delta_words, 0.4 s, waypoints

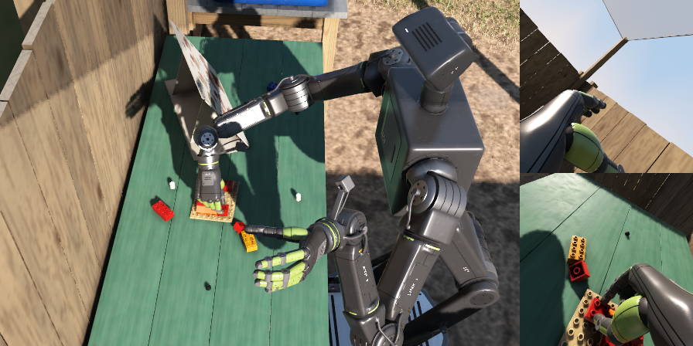R -91 1477 1191, 20 98 4, -10 7 -99, 8, tips 16 30 123, 17 60 124, 7 45 63, -10 43 56, -22 41 51. L 8 890 629, -98 -16 -11, -16 35 92, 96, tips 15 12 123, 21 -106 124, 4 -106 125, -13 -107 122, -28 -104 102. Base. Camera 1512, 1 74 67, 100 -2 0

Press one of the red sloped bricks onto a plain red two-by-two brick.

R left 1 tipaway 0 close 8t501520493i502483493m500500500r500500500l501500500 L left 1 B500500500
